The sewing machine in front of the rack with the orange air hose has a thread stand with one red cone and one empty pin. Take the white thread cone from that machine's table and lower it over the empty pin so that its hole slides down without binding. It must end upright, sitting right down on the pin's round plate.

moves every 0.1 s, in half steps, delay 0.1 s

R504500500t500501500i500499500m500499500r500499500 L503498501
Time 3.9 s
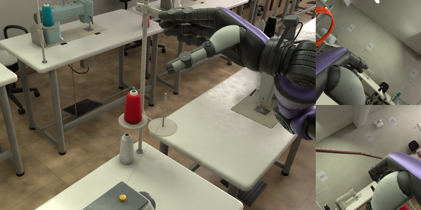C533 R514585455403525498491476597168t526482716i537682718m507683719r478684713l451681680e634661495 L529631266495509599597524503168t526518716i537318718m507317719r478316713l451319680e617688098

R509496495500498496500t500509501i500491501m500491500r500491500l500494504 L503498501
R517492486498496489500t500512501i500486501m500488500r500488500l500491505
R528486477499492482500t500515501i500486500m500488500r500488500l500493504
R540486470500490477500t500513500i500488500m500488500r500488500
R554488469502486471500t500513500i500488500m500488500r500488500l501492503
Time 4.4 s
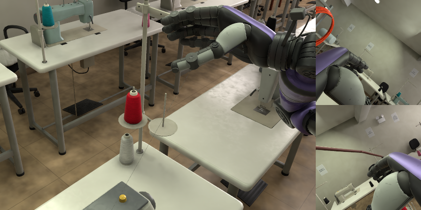C533 R518584451406534493485478596145t526497718i537666719m507670719r478671713l451672684e633656496 L529631266495509599597524503168t526518716i537318718m507317719r478316713l451319680e617688098

R568494470502484467500t500513500i500487500m500488500r500488500l501492503
R576500479502484467500t500513500i500488500m500488500r500488500
R577508493503484473500t500512500i500488500m500488500r500488500l500494503
R573514502503486477500t500510500i500488500m500488500r500488500l500487504e508494502
R558516508503488482500t500510500i500488500m500488500r500488500l500480503e524498505
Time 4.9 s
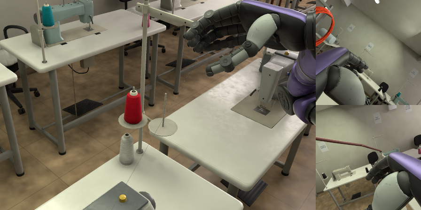C533 R536587445419555482468483593106t526516718i537647719m507650719r478651713l452663689e634645498 L529631266495509599597524503168t526518716i537318718m507317719r478316713l451319680e617688098

R544514509502492487500t500510500i500489500m500488500r500488500l500490501e533496504
R535512508502494492500t500509500i500495500m500489500r500490500l500495498e534500503
R531512510502496492500t500502500i500497500m500495500r500495500l500493499e530498504
R532512512502496492500t500502500m500497500r500497500l500495500e527498503
R534512511500496493500t500499500r500499500l500494500e529500502
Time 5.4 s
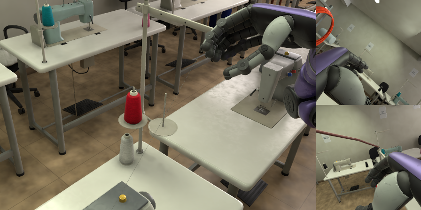C533 R547591447425562478461485591081t526527718i537635719m507635719r478636713l452642691e640649498 L529631266495509599597524503168t526518716i537318718m507317719r478316713l451319680e618688098

R539518515500496493500t500508499i500495499m500497499e533514502
R552532530500494493500t499500500i500499500m500499500e543538494
R566546543500494493500t500508500i500496500m500498500e551568489
R569560555499494494500t500498501i500502501m500501501e553590479
R561570562497496495500t500499500i500502500m500501500e549604469
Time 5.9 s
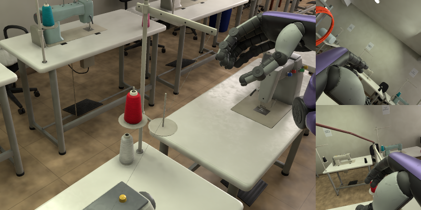C533 R560601454429566475455486588073t526532717i537631719m507633719r478635713l452638691e650660497 L529631266495509599597524503168t526518716i537318718m507317719r478316713l451319680e617688098

R548578567e546612460
R537582569496500498500
R527586570496504500500
R514588568495508503500
R504592567495512503500
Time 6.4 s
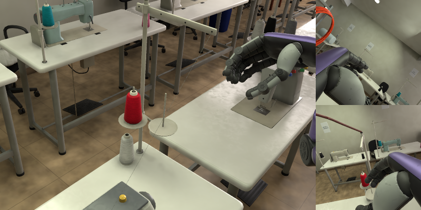C533 R570622472430565471454489588078t526530717i537634719m507634719r478635713l452638691e661692484 L529631266495509599597524503168t526518716i537318718m507317719r478316713l451319680e617688098

R496592565496514505500
R489594562496518505500e536590419
R485596557496520505500e534588416
R483596554495520507500
R481596550496522509500
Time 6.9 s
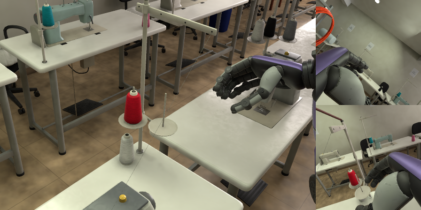C533 R567647489425561476464492593078t526530717i537634719m507634719r478635713l452638691e670719462 L529631266495509599597524503168t526518716i537318718m507317719r478316713l451319680e617688098

R476598546497524506500
R473600541497526506500
R469600534497528506500
R467602531498530508500
R461600525498532508500
